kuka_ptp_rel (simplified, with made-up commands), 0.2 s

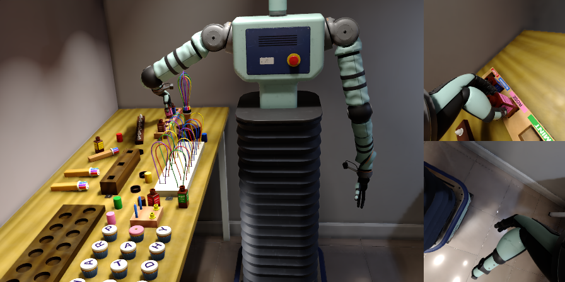R joints -11 13 0 46 34 -51 17, 55 -335 555, -67 24 -70, 64 -27 -72, 81, tips 13 -10 103, 18 89 104, 3 90 105. L joints -8 61 1 82 92 -57 2, 358 545 888, -10 -12 -99, -99 -1 10, 24, tips 13 -20 104, 18 -56 105, 3 -57 105. Torso joints 369. Base. Camera -1773 -22 1588, 91 15 -37, 14 -99 -6

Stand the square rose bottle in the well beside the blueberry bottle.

L: PTP_REL {A1 -3.48, A2 -1.78, A3 0.80, A4 4.55, A5 -9.20, A6 6.00, A7 1.54}
L: GRIP(9.4)
